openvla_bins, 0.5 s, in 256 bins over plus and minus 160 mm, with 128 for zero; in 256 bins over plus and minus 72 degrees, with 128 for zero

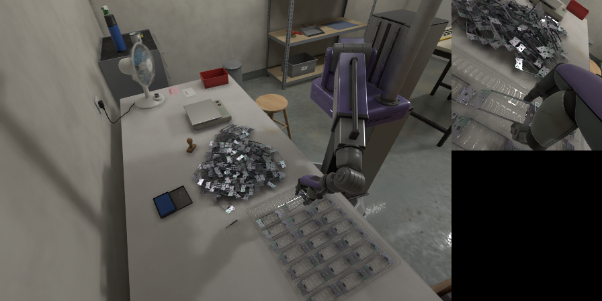R 294 183 886, -9 78 62, -42 -59 69, 14, tips 15 25 122, 15 74 123, 6 33 78, -8 30 71, -17 31 63. Base. Camera 819, -9 -73 -68

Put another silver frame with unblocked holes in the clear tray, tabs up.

129 143 144 128 128 128 0 128 128 128 128 128 128 128 128 128 128 128 128 128 128 128 128 128 128
